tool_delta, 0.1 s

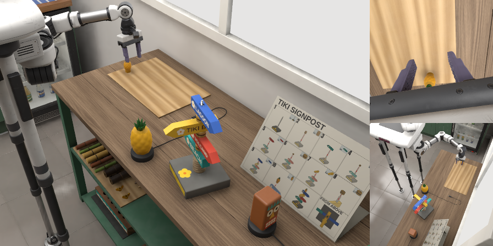R -237 891 1658, 9 99 -10, -73 0 -68, 60. Base. Camera 1035, 1 61 79, 100 -1 0

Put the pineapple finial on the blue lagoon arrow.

R450486509501492496500
